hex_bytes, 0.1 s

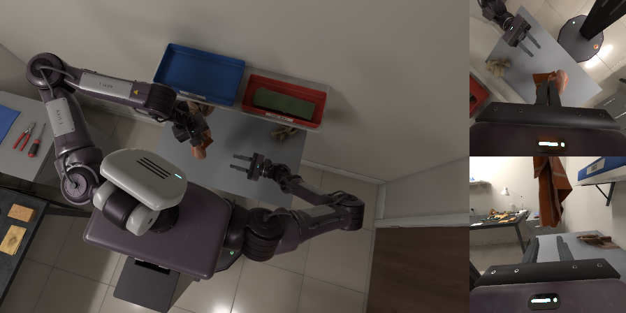R 0 1064 287, -95 9 29, 29 0 96, 36. L -124 878 322, 24 97 -7, -90 20 -40, 3. Base. Camera 2041, 0 96 28, 100 0 0

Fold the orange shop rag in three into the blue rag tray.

800800800800800800ACE800800800800800800F98800800800
